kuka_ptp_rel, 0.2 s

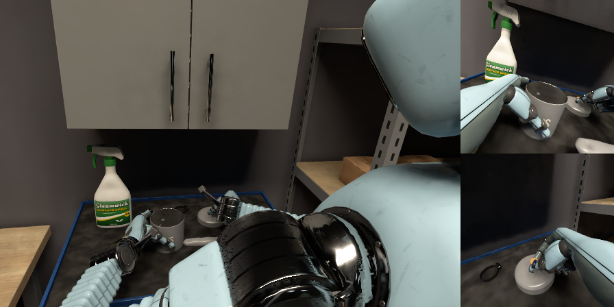R joints 54 -1 -52 57 -17 -69 129, 668 97 41, 44 50 -75, 75 -66 0, 0, tips 18 72 127, 17 103 127, 6 62 80, -10 65 58, -22 63 51. L joints 7 51 -17 92 79 -14 29, 563 267 43, 23 -78 -58, -97 -24 -7, 91, tips 16 -35 130, 25 -143 128, 7 -143 127, -11 -138 123, -28 -141 106. Torso joints 538. Camera -158 296 580, 90 -26 -36, -25 -97 8

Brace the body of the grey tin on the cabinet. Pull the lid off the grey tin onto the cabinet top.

R: PTP_REL {A1 0.02, A2 -0.01, A3 -0.04, A4 -0.19, A5 -0.01, A6 0.26, A7 -0.02}
R: SET_thumb({thumb_x 0.0, thumb_y -1.0, thumb_z 0.0})
R: SET_index({index_x 0.2, index_y 1.0, index_z 0.0})
L: PTP_REL {A1 0.08, A2 0.03, A3 -0.07, A4 -0.13, A5 0.29, A6 0.03, A7 -0.23}
L: GRIP(75.9)
